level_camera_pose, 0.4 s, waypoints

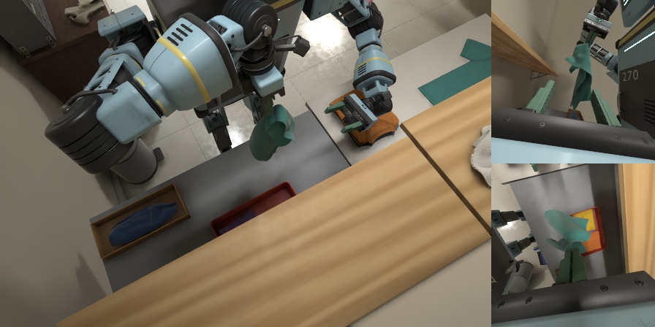R 15 574 360, 14 97 -19, 41 -23 -88, 2. L 218 768 438, -76 -45 -48, -53 -1 85, 65. Base. Camera 1045, -5 93 37, 100 6 0
R504643340514597481541477412002 L554692360424455452447499585065 B500500500

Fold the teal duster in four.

R507630338518596477558471424003 L552689357428444460452499588065
